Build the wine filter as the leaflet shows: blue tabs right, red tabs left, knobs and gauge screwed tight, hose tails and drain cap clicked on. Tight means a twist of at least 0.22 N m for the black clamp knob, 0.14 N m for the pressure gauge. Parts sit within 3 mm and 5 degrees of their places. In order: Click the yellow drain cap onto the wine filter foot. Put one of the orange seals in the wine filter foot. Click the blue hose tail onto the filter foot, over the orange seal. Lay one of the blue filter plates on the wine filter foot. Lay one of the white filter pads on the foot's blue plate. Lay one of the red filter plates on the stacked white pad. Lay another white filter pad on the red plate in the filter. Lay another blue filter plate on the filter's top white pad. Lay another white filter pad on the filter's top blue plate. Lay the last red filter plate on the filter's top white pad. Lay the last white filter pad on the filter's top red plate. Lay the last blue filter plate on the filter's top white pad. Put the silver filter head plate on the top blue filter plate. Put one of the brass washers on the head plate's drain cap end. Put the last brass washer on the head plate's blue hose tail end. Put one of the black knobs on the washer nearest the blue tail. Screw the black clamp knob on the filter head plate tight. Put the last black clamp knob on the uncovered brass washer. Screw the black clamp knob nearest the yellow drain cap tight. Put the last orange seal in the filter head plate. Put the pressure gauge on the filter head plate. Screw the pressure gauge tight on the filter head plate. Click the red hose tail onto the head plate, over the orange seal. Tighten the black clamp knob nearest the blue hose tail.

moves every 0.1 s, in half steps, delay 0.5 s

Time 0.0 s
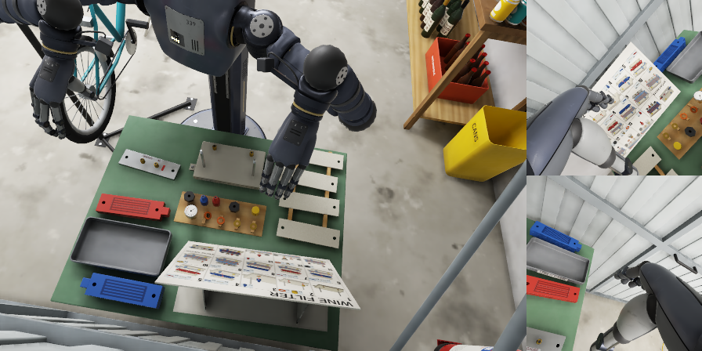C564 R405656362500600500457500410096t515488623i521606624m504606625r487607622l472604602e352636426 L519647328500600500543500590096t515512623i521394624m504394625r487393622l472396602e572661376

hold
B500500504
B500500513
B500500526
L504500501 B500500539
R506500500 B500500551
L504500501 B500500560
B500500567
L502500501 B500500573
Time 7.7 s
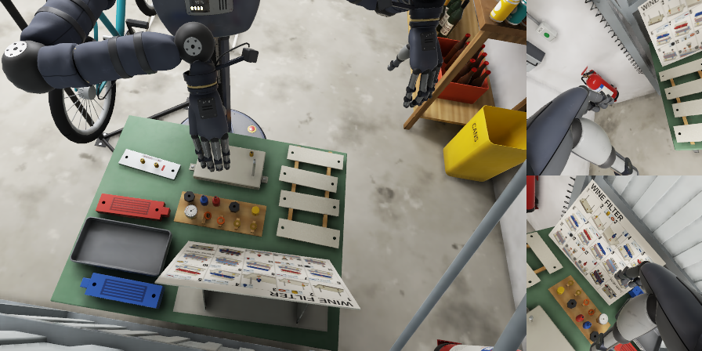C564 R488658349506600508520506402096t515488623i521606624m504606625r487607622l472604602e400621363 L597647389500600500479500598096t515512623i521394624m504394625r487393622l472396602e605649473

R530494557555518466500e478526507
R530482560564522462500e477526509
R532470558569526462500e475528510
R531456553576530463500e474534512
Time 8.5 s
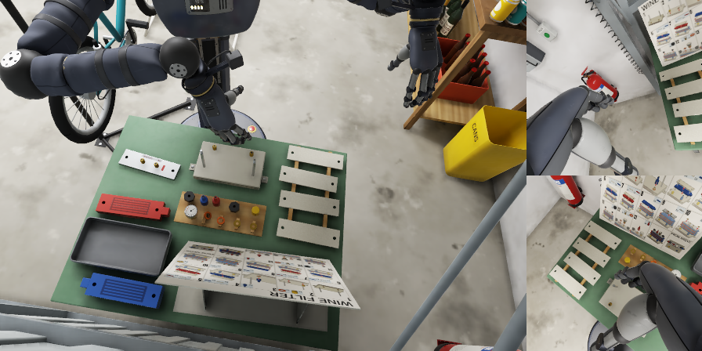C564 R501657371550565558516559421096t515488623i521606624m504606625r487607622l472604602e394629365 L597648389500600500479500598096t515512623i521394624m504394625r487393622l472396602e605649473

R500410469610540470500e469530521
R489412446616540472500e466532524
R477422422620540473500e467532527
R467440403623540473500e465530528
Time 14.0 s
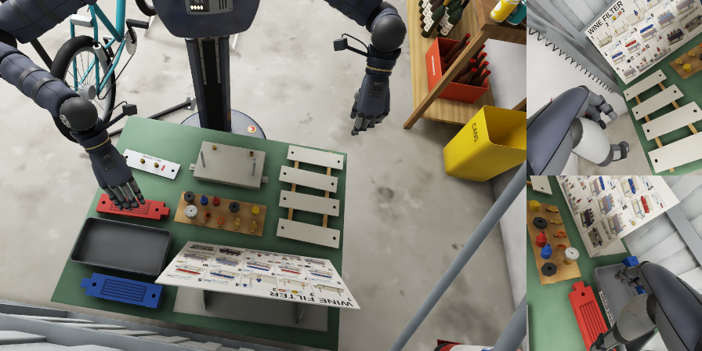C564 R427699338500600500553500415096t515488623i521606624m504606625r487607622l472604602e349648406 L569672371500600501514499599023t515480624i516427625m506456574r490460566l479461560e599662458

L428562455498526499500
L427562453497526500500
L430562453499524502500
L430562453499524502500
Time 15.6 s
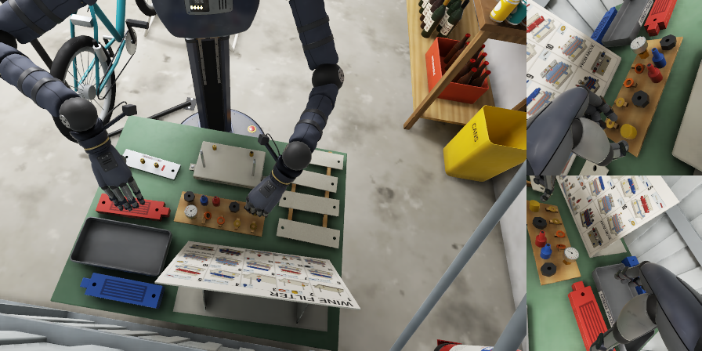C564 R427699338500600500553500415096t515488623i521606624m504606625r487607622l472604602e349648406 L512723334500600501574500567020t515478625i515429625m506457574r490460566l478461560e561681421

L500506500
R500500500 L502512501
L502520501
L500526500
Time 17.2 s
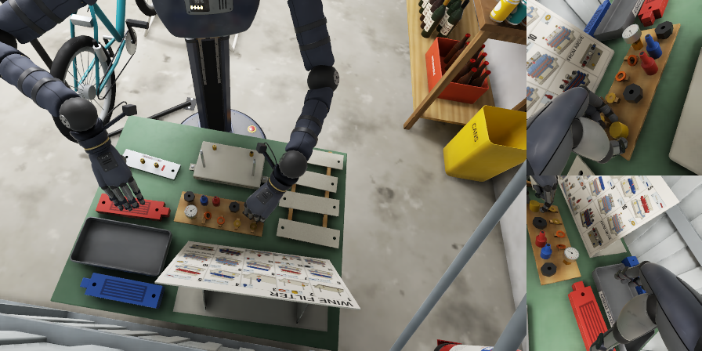C564 R427699338500600500553500415096t515488623i521606624m504606625r487607622l472604602e349648406 L512731334500600500574500567013t515472625i515432625m506457574r490460566l478461560e560682421

Lt502481494i503518495
Li503517494m500500497r500500497l501499497
L500498500i502518494m500500497r500500497
L502486501i502518494m500500497r500500497l500500498
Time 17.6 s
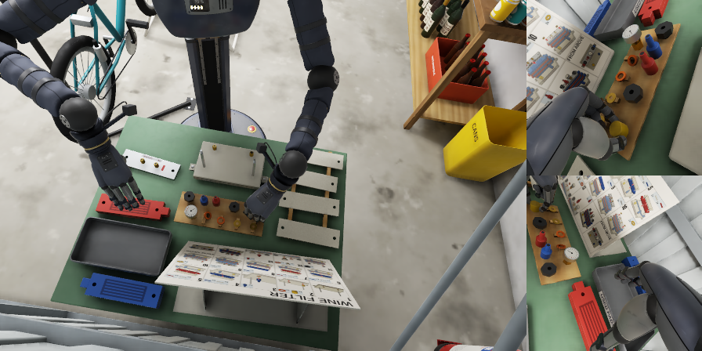C564 R427699338500600500553500416096t515488623i521606624m504606625r487607622l472604602e349648406 L512731334500600500574500567009t515470624i515435625m506457574r490460566l478461559e560682421

L500466503m500500497r500500497l500500498
L499438507499498502500
L498418514499494502500m500500497r500499497l500499498
L498408524500490500500
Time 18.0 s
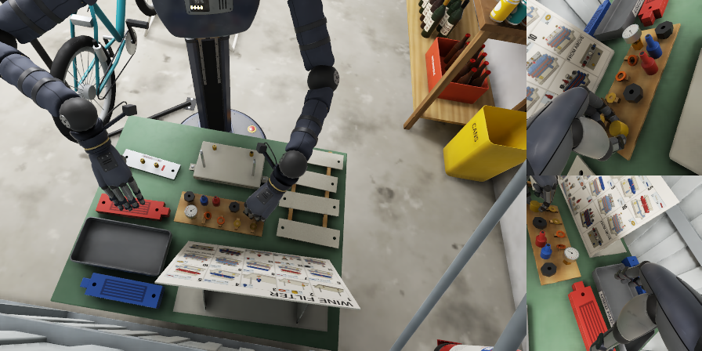C564 R427699338500600500553500416096t515488623i521606624m504606625r487607622l472604602e349648406 L512731334500600500574500567007t515468624i516436625m506456570r490460562l479460556e560682421

L497408537501486498500m500500497l500499498
L495416556503482500500r499499498
L494430571502476501500
L493450586500470500500m500499499r499499499l500499499
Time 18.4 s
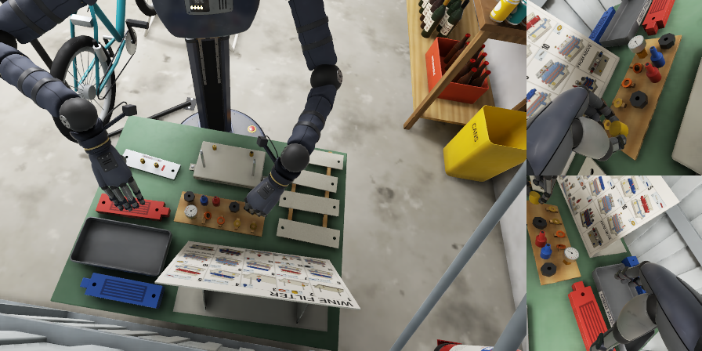C564 R427699338500600500553500416096t515488623i521606624m504606625r487607622l472604602e349648406 L512719335500600499573501569007t515468624i515436625m506456567r491460559l479460553e563680422

L492466593500466500500
L491486597503464500500m500499499r500498499e502530557
L491504597503466500500e496534563
L490526589503468500500
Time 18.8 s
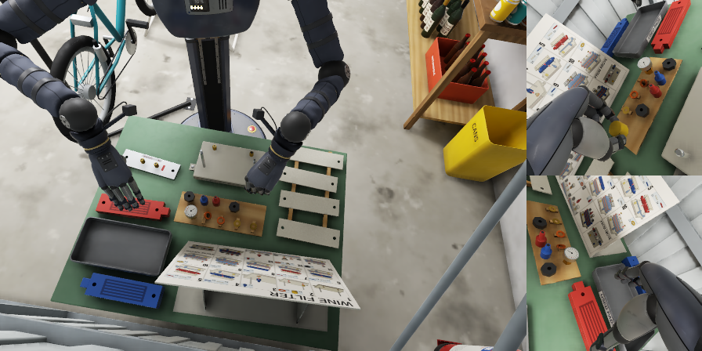C564 R427699338500600500553500416096t515488623i521606624m504606625r487607622l472604602e349648406 L511701346500600500563500578007t515468624i515436625m506456564r490459556l478459552e569680426

L492544577501472498500
L495560561501478498500
L496570544500486500500
L498574527502490501500
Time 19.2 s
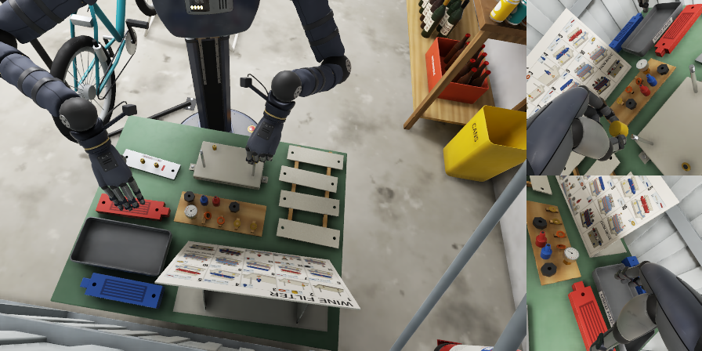C564 R427699338500600500553500416096t515488623i521606624m504606625r487607622l472604602e349648406 L509697366500600499541501591008t515468624i515436625m506455563r490457556l478458551e571686438

L499572517
L499554507
L499536504
L499518502
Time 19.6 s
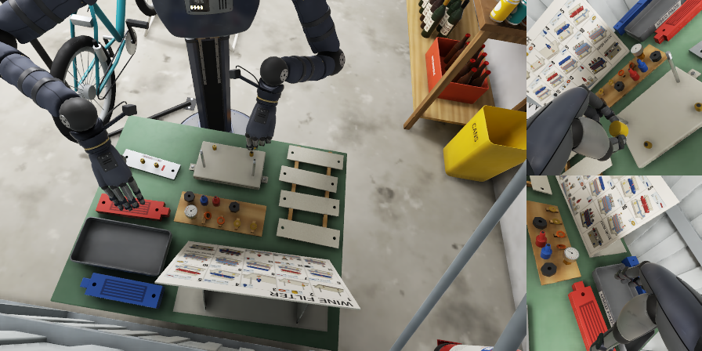C564 R427699338500600500553500416096t515488623i521606624m504606625r487607622l472604602e349648406 L508708380500600499525501597008t515468624i515436625m506455563r490457555l478458551e570691454

L500506500498498499500
hold
L500498500500500500500
hold
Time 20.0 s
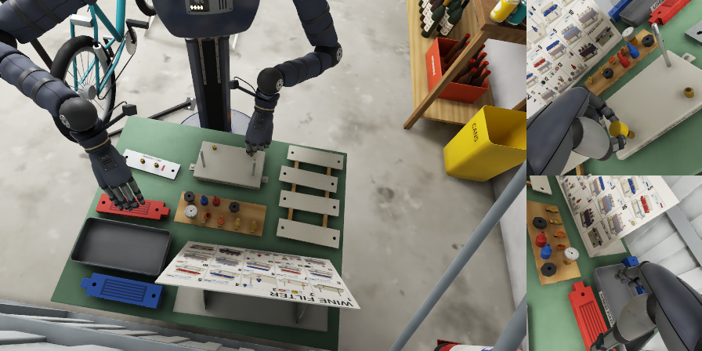C564 R427699338500600500553500416096t515488623i521606624m504606625r487607622l472604602e349648406 L508720382500600500523500597008t515468624i515436625m506455563r490457555l478458551e569692461

hold
Lt502478492i504521492
L500502500t503469487i505530487r500500501
L499504502t503468486i505531486
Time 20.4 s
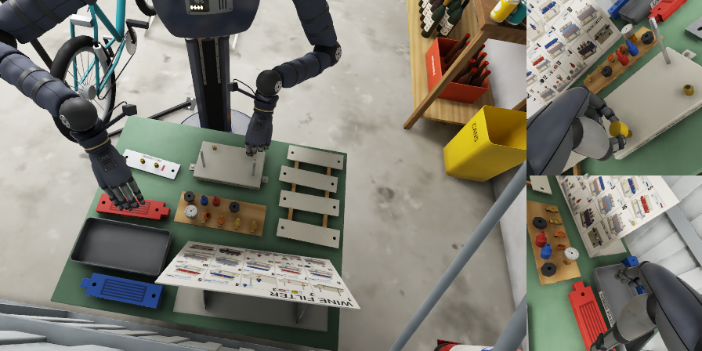C564 R427699338500600500553500416096t515488623i521606624m504606625r487607622l472604602e349648406 L508721382500600500522500598008t515468624i515436625m506455563r490457555l478458551e569693461

L500508503t504468486
L500510503
L502512501
L500512500
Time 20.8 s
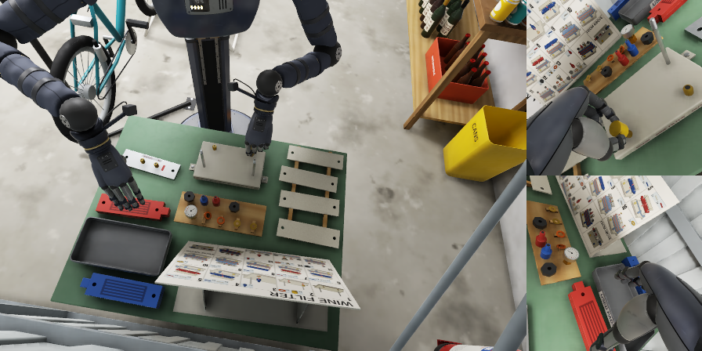C564 R427699338500600500553500416096t515488623i521606624m504606625r487607622l472604602e349648406 L508721382500600500522500597007t515468624i517436625m506455563r490457556l478458551e569693461

L500512500
L500512500
L500512500
L500510500498500499500
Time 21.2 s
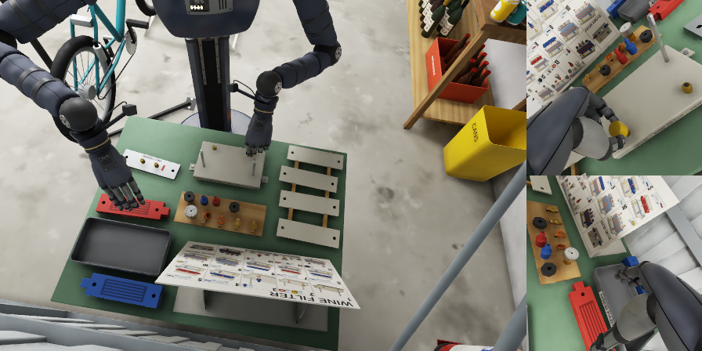C564 R427699338500600500553500416096t515488623i521606624m504606625r487607622l472604602e349648406 L508723382500600500522500597007t514468624i515436625m506455563r490457556l478458551e569693462

L500510500
L500512500
L500510500
L500512500
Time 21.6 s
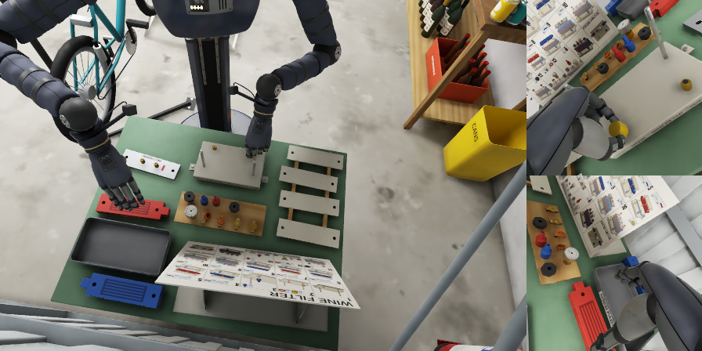C564 R427699338500600500553500415096t515488623i521606624m504606625r487607622l472604602e349648406 L508726382500600500522500597007t514468624i515436625m506455563r490457556l478458551e569693463

hold
hold
L500504500
L500498500500500500500t505472488i505527489r500500499
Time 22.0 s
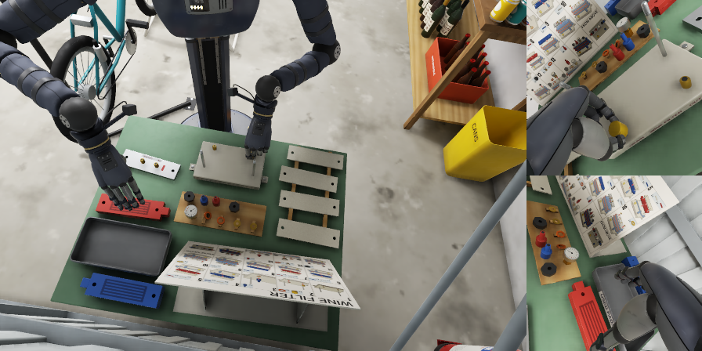C564 R427699338500600500553500416096t515488623i521606624m504606625r487607622l472604602e349648406 L508727382500600499522501597007t514468624i515436625m506455563r490457556l478458551e568693464

L500498500t504475491i504524491
Lt504477492i504522492
L500498500t504479492i504520493
Lt503480493i503519493
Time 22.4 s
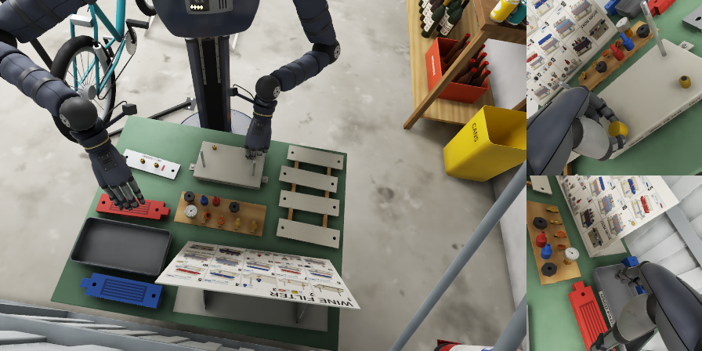C564 R427699338500600500553500416096t515488623i521606624m504606625r487607622l472604602e349648406 L508727383500600499522501597007t514468624i515436625m507455563r490457556l478458551e568693464

Lt503481494i502518494
Lt502482494
Lt502486496i502513496
Lt501495499i501504499
Lt500501500i500499500
Lt500502500i500498500
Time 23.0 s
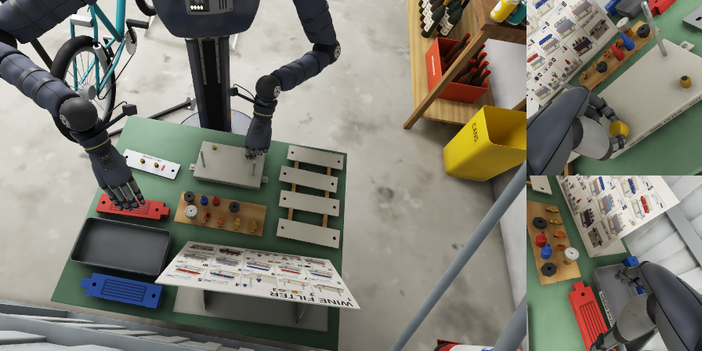C564 R427699338500600500553500416096t515488623i521606624m504606625r487607622l472604602e349648406 L508727382500600499522501597007t515468624i515436625m507455563r490457556l478458551e569693464

Lt500503500i500497500
Lt500503500i500496500
Lt501507500i500495500m500501505r500502504l500502504
Li500498500m500501506r500501504l500501503
Lt500504500i500499500m500500506r500502507l501502506
Lm500500506l500500503
L500498500m500500505r500500503l500500503
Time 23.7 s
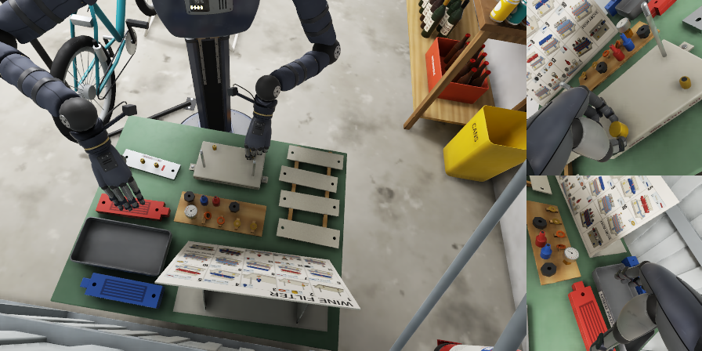C564 R427699338500600500553500415096t515488623i521606624m504606625r487607622l472604602e349648406 L508727382500600499522501597014t514472625i515432625m506455563r490457556l478458551e568693464

L500484500m500501503r500500502l500500502
L500468497500502500500m500500502r500500502
L496444489500504500500
L493424481500508500500r500500501l501500501
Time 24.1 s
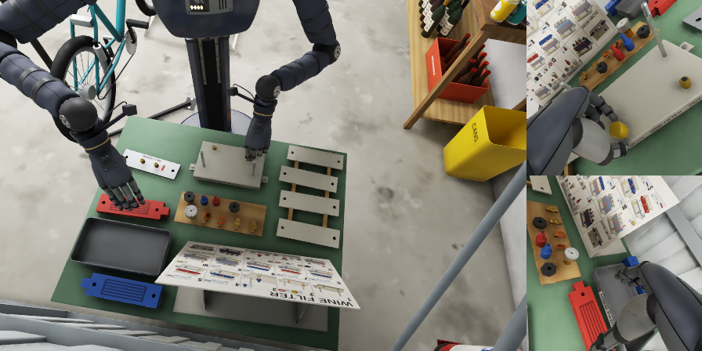C564 R427699338500600500553500415096t515488623i521606624m504606625r487607622l472604602e349648406 L508727382500600499522501597020t515478625i515429625m507456570r490460563l478460556e568693464

L486422464500516500500
L480434446501524498500l500501501
L475456431503530500500l500501501
L473476424502532501500t500498500
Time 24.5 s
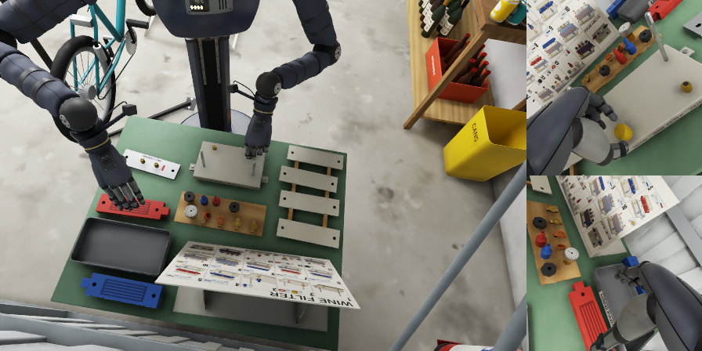C564 R427699338500600500553500416096t515488623i521606624m504606625r487607622l472604602e349648406 L508720382500600498524501597020t515478625i515429625m507457574r490459565l478460558e569693461

L471496420500534500500t500494499i500504499l500500499
L468508420500536500500t500499500i500501500l501500500
L468516420499536502500
L471520420499534502500t500502500
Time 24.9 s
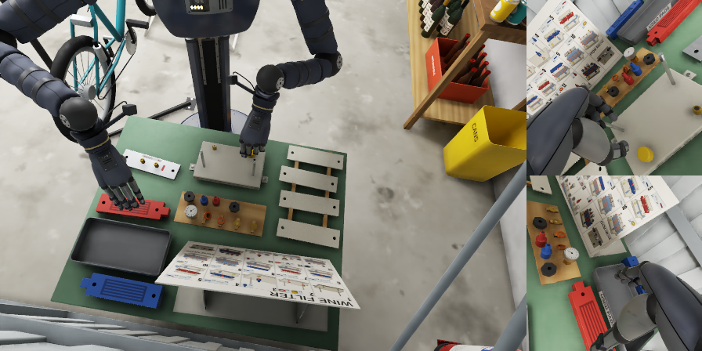C564 R427699338500600500553500415096t515488623i521606624m504606625r487607622l472604602e349648406 L503706371501600499539501592020t515478625i515429625m507456574r490459566l478461560e567690444

L471524420500534500500
L471526420500536500500
L471528423499534502500
L473532427499532502500
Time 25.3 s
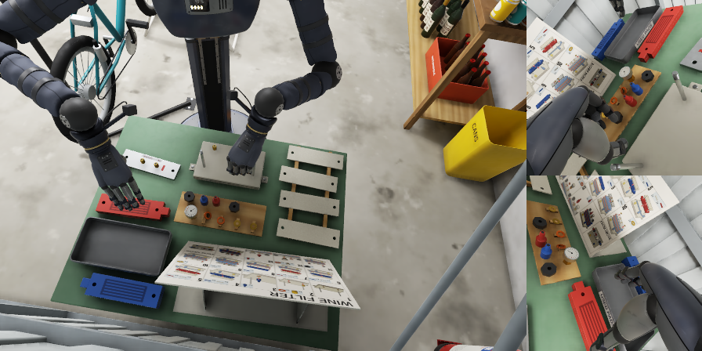C564 R427699338500600500553500415096t515488623i521606624m504606625r487607622l472604602e349648406 L497707354501600500562500579017t515476625i515430625m507456574r490459566l479461560e563685428

L478542439499526502500
L482550453499520502500
L491554471500512500500
L495550485500506500500
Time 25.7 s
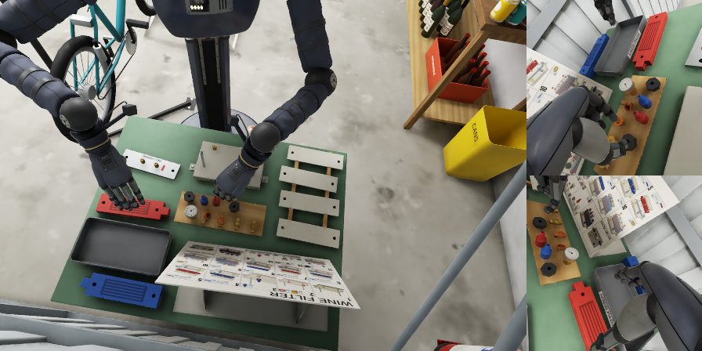C564 R427699338500600500553500415096t515488623i521606624m504606625r487607622l472604602e349648406 L490712337500600500580500560018t515476624i515430625m507456574r490459566l479461560e554678414

L500538494
L498524499497502500500
hold
L500504500
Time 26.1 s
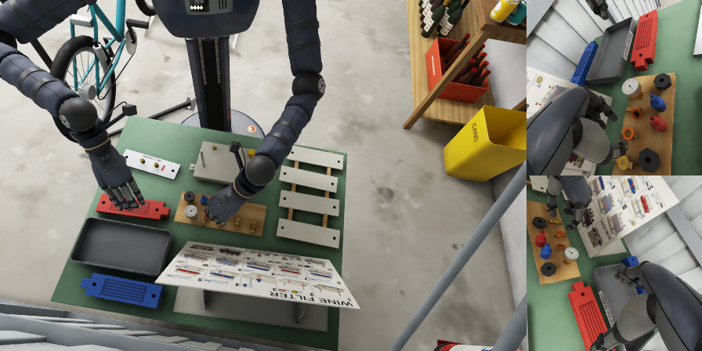C564 R427699338500600500553500415096t515488623i521606624m504606625r487607622l472604602e349648406 L486722326500600501588500547018t515476624i515430625m507456574r490459566l479461560e544674406

hold
hold
L500502500
L502508501
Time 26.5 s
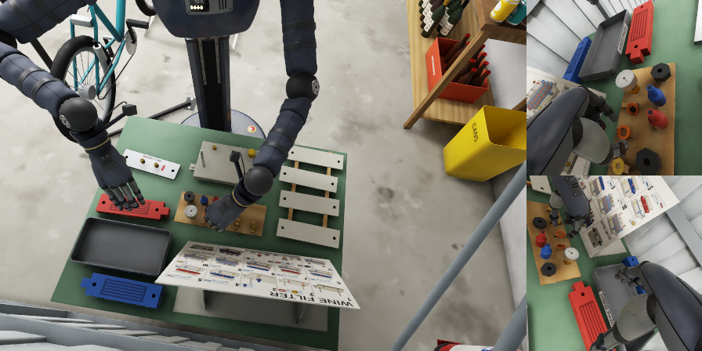C564 R427699338500600500553500416096t515488623i521606624m504606625r487607622l472604602e349648406 L486727325500600500589500545018t515476624i515430625m507456574r490459566l479461560e541674405

L502516501
L500520500
L499518502
L499512502501498498500
hold
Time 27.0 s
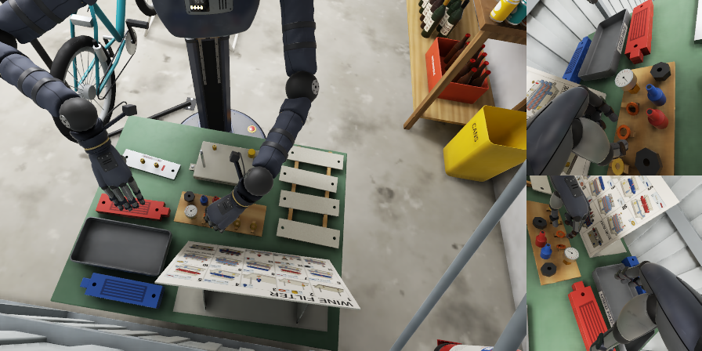C564 R427699338500600500553500416096t515488623i521606624m504606625r487607622l472604602e349648406 L486728325500600500589500545018t515476624i515430625m507456574r490459566l479461560e541674406

L500500500500500500500
hold
Lt500495500i500504500
hold
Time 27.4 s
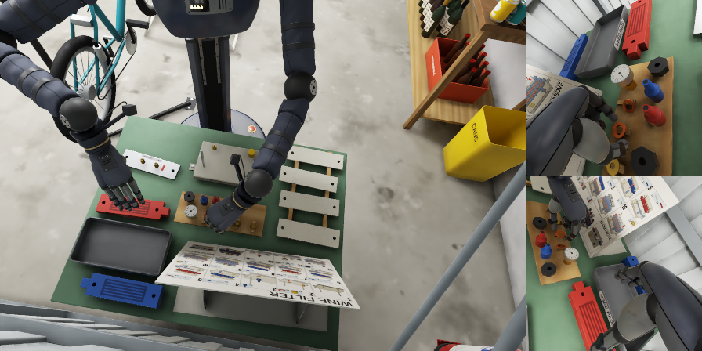C564 R427699338500600500553500415096t515488623i521606624m504606625r487607622l472604602e349648406 L486732326500600500589500546018t515476624i515430625m507456574r490459566l479461560e540675406

Lt500495500i500504500
Lt500496500i500505500
Lt500496500
Lt500499500i500503500
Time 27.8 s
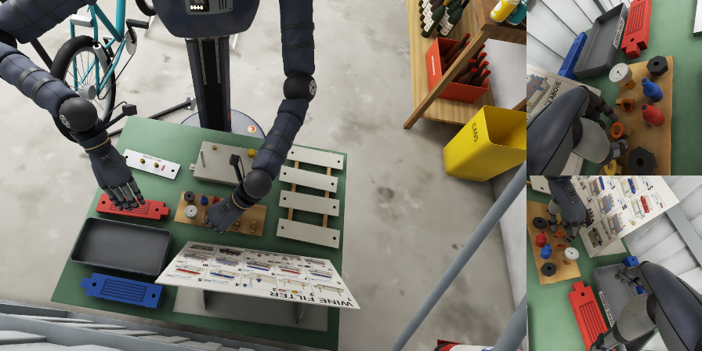C564 R427699338500600500553500415096t515488623i521606624m504606625r487607622l472604602e349648406 L486732326500600500589500546017t515475624i515431625m507456574r490459566l479461560e540675406

Lt500497499i500504499l500500499
Lt501494498i501507498m500500497r500500497l500500498
L500492500l500500497
L500476503t500492498i501507498m500500497r500500497
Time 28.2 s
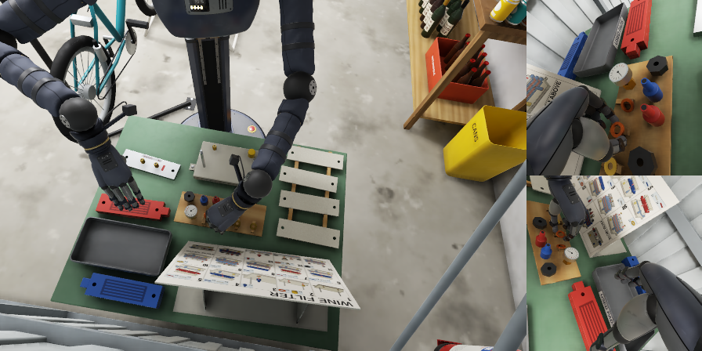C564 R427699338500600500553500415096t515488623i521606624m504606625r487607622l472604602e349648406 L486732326500600500589500546010t515470625i515435626m507456574r490459566l479461560e540675406

L499454510500496500500m500500497r500500497l501500497
L496430523500492500500m500500497r500500497
L495422543500484500500m500500497r500500497l500499498
L491426563500476500500
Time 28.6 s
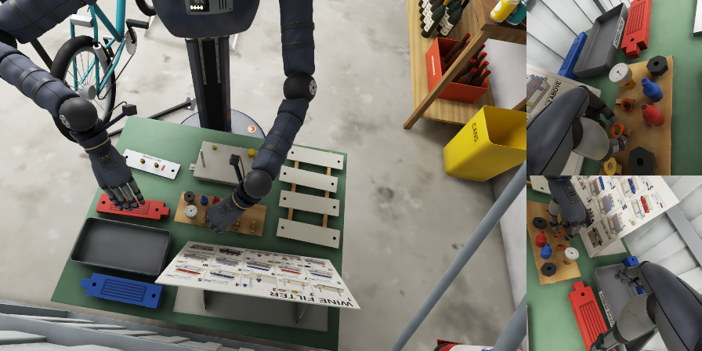C564 R427699338500600500553500416096t515488623i521606624m504606625r487607622l472604602e349648406 L486732326500600500589500546009t515470624i515436625m507456572r490460563l479461558e540675406

L488440582500470500500m500500497r500499498l500499498
L486454593502466501500
L485464600503464500500
L486470603503464500500m500499499r499499499l500499499
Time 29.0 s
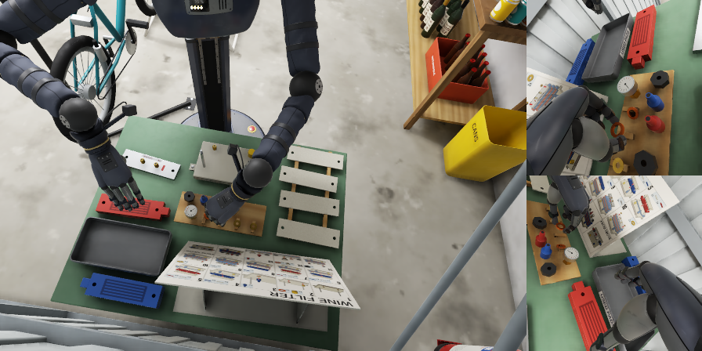C564 R427699338500600500553500416096t515488623i521606624m504606625r487607622l472604602e349648406 L485718330500600500586500552008t515470624i515436625m507456568r490460560l479461555e547676409

L484474605500462500500
L486480603501462498500
L484494599503464500500
L485512592503466500500
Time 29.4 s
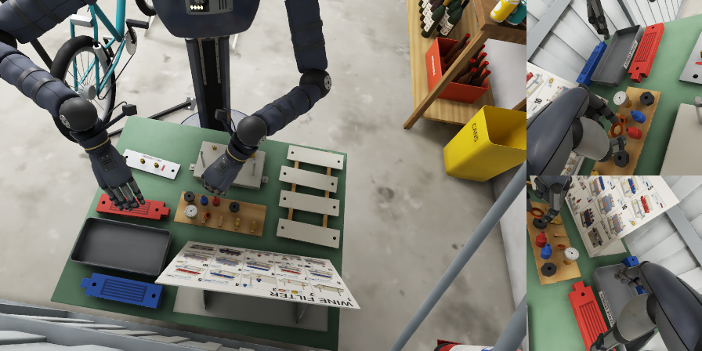C564 R427699338500600500553500416096t515488623i521606624m504606625r487607622l472604602e349648406 L483707349500600500571500571008t515470624i515436625m507456565r491459558l479460553e554683419

L487534581501470498500
L491554563501478498500
L494568544501484498500
L496574526e508512546
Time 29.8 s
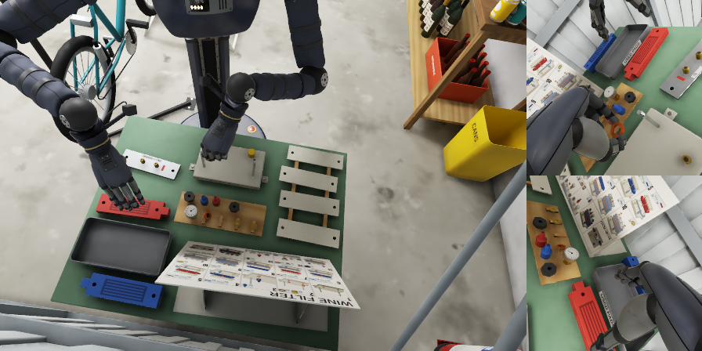C564 R427699338500600500553500416096t515488623i521606624m504606625r487607622l472604602e349648406 L480703371499600500549501587009t515470624i515436625m507455565r490458557l478459552e553691431

L498566514501496498500e512506532
L499546507
L499526502
hold
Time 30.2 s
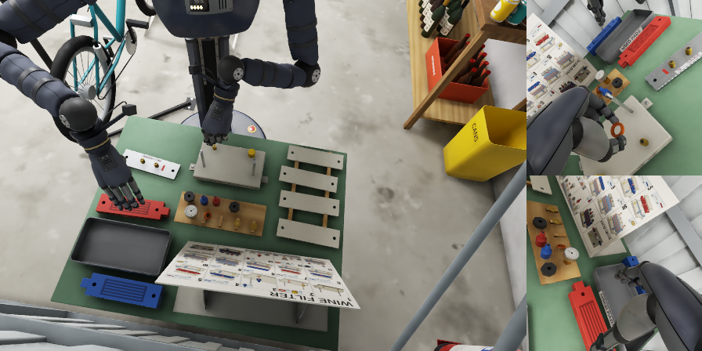C564 R427699338500600500553500416096t515488623i521606624m504606625r487607622l472604602e349648406 L478711384500600500534500594009t515470624i515436625m507455565r490458557l478459552e551696442

hold
hold
L502500501499500502500
L502502501497500503500
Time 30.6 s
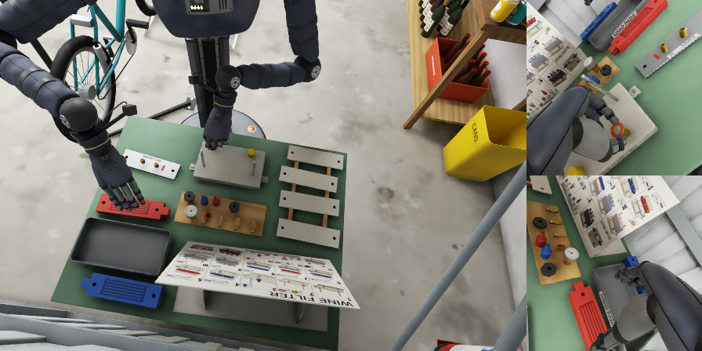C564 R427699338500600500553500416096t515488623i521606624m504606625r487607622l472604602e349648406 L478724387500600501531499595009t515469624i515436625m507455565r490458557l478459552e552698449

L499504502497500503500
L499508502495500503500
L500510500
L500512500
L500512500
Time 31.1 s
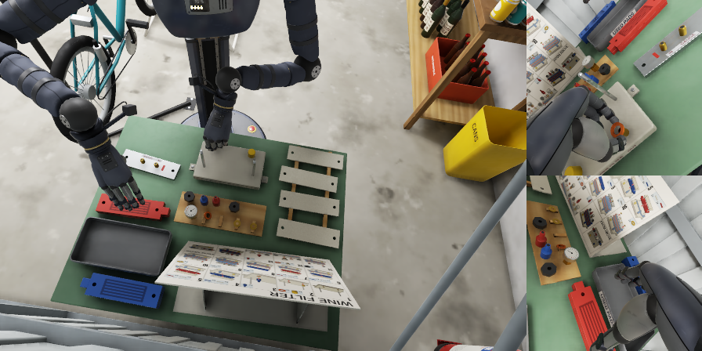C564 R427699338500600500553500416096t515488623i521606624m504606625r487607622l472604602e349648406 L478724387500600500531500595009t515469624i515436625m507455565r490458557l478459552e553698450

L502510501
L500506500
L500504500
hold
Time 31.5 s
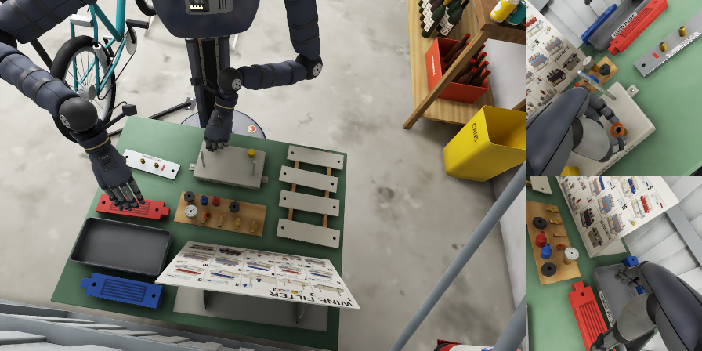C564 R427699338500600500553500416096t515488623i521606624m504606625r487607622l472604602e349648406 L477726387498600497531503595009t515469624i515436625m507455565r490458557l478459552e553698452

hold
hold
hold
Ri501500500r500493501l500499501
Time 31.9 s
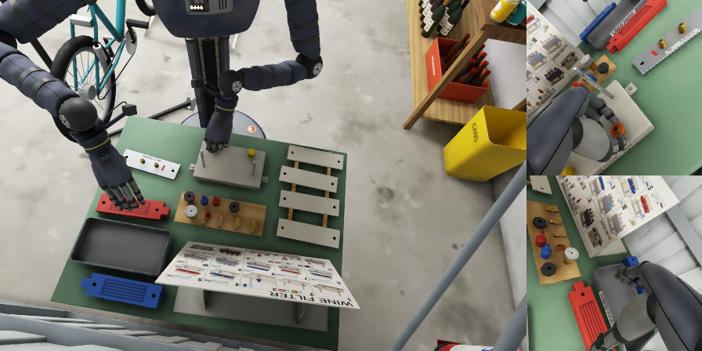C564 R427699338500600500553500415096t515488623i521606624m504606625r487607622l472604602e349648406 L477728387498600497531503595009t515469624i515436625m507455565r490458557l478459552e554698453

Ri502500500m501500500r500467498l502482507
Rm502500500r502439474l505451500
Ri502500500m502500500r502447453l507438474
Rr504472453l505459454
Rr502494474l503487460
Rr500499492l500500481
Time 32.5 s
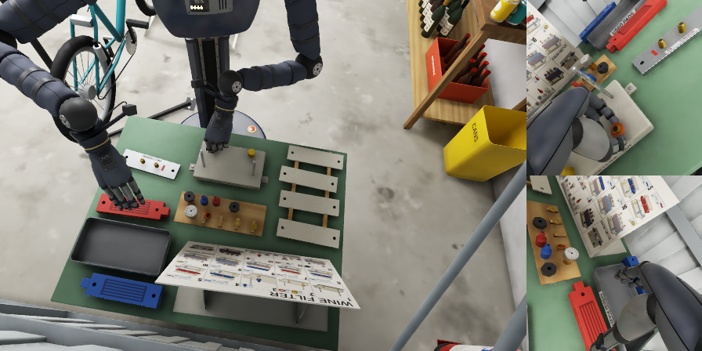C564 R427699338500600500553500415096t515488623i522605624m504606625r487594623l472599605e349648406 L477728387498600497531503595009t515469624i515436625m507455565r490458557l478459552e554698453

Rr500500495l500500494
Lt501496499i501504499
Lt500499500i500501500
Lt500501500i500499500
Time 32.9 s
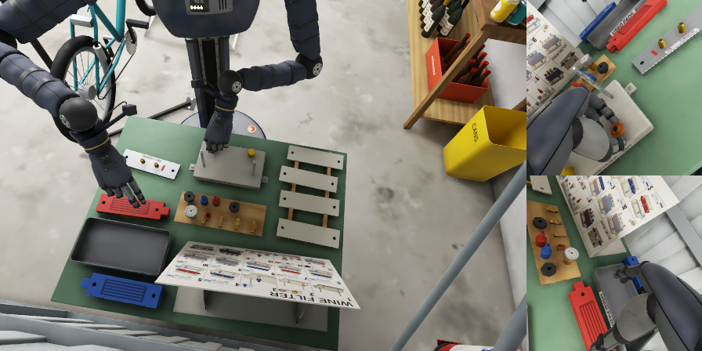C564 R427699338500600500553500415096t515488623i524605624m506606625r490540571l478539566e349648406 L477728387498600497531503595009t515469624i515436625m507455565r490458557l478459552e554698453

Lt500503500i500497500
Lt500504500i500496500
Lt500504500
Li500498500m500501504r500501503l500501502
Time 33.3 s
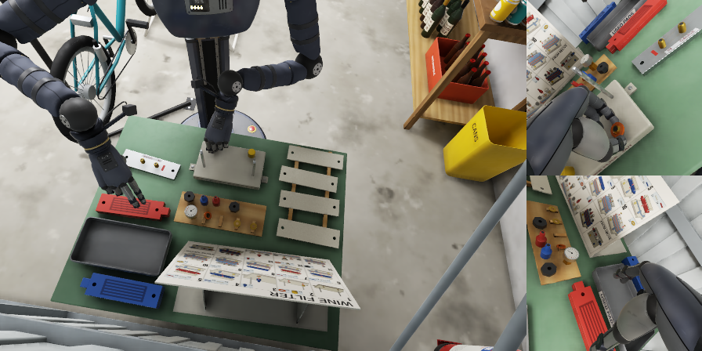C564 R427699338500600500553500416096t515488623i524605624m506606625r490540567l478539560e349648406 L477728387498600497531503595009t515470624i515436625m507455565r490458557l478459552e554698453

Lt500502500i500499500m500500506r501503503l501503503
Lm499500506r500501506l500502505
Lm499500502
L500492500m500500502r500499503l500500503
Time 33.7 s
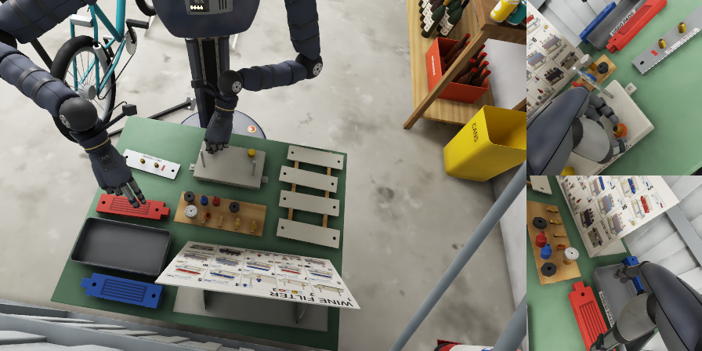C564 R427699338500600500553500416096t515488623i524605624m506606625r490540567l478539560e349648406 L477728387498600497531503595015t515474624i515432626m507455565r490458557l478459552e554698453

L500480500m500500502r500500502
L500458497499498502500r500500502l501500502
L500434494m500500502
L498416487500498500500e481496455
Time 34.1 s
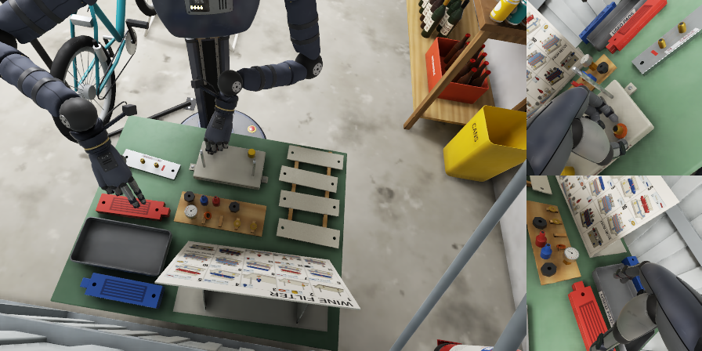C564 R427699338500600500553500416096t515488623i524605624m506606625r490540567l478539560e349648406 L477728387498600497531503595017t515476624i515431626m506456571r490460563l478461557e554698453

L497410479501496498500e473492440
L496416465501494498500
L496428446503492500500
L493448431503490500500
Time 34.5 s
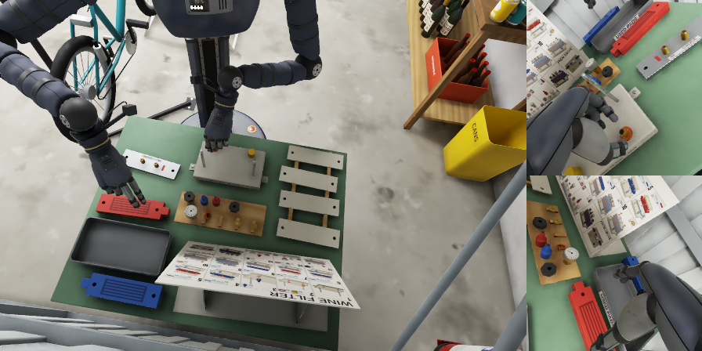C564 R427699338500600500553500416096t515488623i524605624m506606625r490540567l478539560e349648406 L477719387497600497530504595017t515476624i515431626m506456573r490460566l479461559e552698450

L489474417501486498500
L490498410501486498500t500502500i499498500
L493516407501486498500
L493530410500484500500i500499500
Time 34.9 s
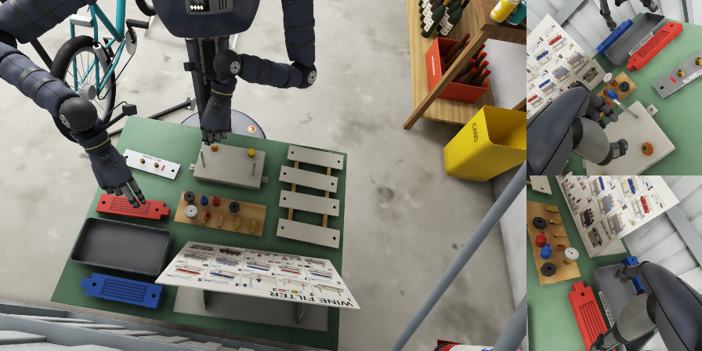C564 R427699338500600500553500415096t515488623i524605624m506606625r490540567l478539560e349648406 L477702379498600498526503597017t515476624i515431626m506456574r490460566l479461560e545696437

L492542417500486500500
L493550428500488500500
L494560442498490499500e490490484
L497568458498492499500e509488484
